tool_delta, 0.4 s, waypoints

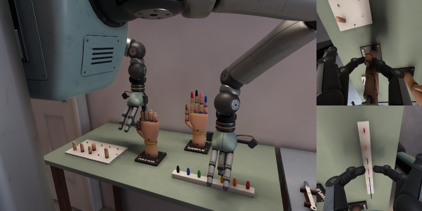R 196 406 582, -4 100 -8, -44 -9 -90, 16, tips 0 -18 129, 23 103 129, 0 16 131, -23 103 129. L -103 318 832, -5 100 -5, 67 7 74, 10, tips 0 13 142, 23 -82 144, 0 -15 146, -23 -87 141. Base. Camera 473, -1 27 96, 100 5 0

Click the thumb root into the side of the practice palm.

R499499499501500500499t500500500i500499500m500500500r500501500 L500499497499500500490t500468480i500500500m500551460r500499500 B500500500
